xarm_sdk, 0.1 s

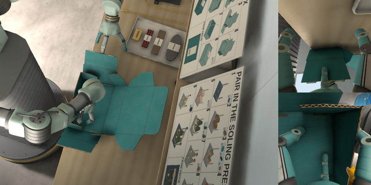R 443 -8 28, -30 -22 -93, -88 44 18, 99, tips 0 -60 146, 51 30 146, -46 28 146. L 460 316 70, 7 -53 -84, 88 43 -20, 142, tips 0 82 146, 71 -41 146, -71 -41 147. Base. Camera 804 -391 1593, -8 34 -94, 94 33 4
right.set_servo_cartesian([443.0, -7.8, 27.7, 169.1, -18.8, -113.0])
right.set_gripper_position(590)
right.move_thumb(0.0, -59.5, 146.1)
right.move_index(50.5, 30.0, 146.2)
right.move_middle(-46.0, 27.9, 146.1)
left.set_servo_cartesian([460.0, 315.7, 70.1, -166.5, 29.7, 123.1])
left.set_gripper_position(850)
left.move_thumb(0.0, 82.5, 146.4)
left.move_index(71.3, -41.2, 146.5)
left.move_middle(-70.5, -40.8, 146.6)
base.move(0.0, 0.0, 0.0)

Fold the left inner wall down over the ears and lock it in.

right.set_servo_cartesian([438.0, -9.8, 15.8, 165.6, -19.4, -111.8])
right.set_gripper_position(595)
right.move_thumb(0.0, -59.7, 147.1)
right.move_index(49.4, 28.6, 146.4)
right.move_middle(-48.0, 27.8, 146.8)
left.set_servo_cartesian([479.6, 275.4, 72.0, -159.0, 36.0, 124.5])
left.move_thumb(0.0, 81.8, 146.6)
left.move_index(71.0, -41.5, 146.5)
left.move_middle(-70.8, -40.9, 146.5)
base.move(0.0, 0.1, 0.0)
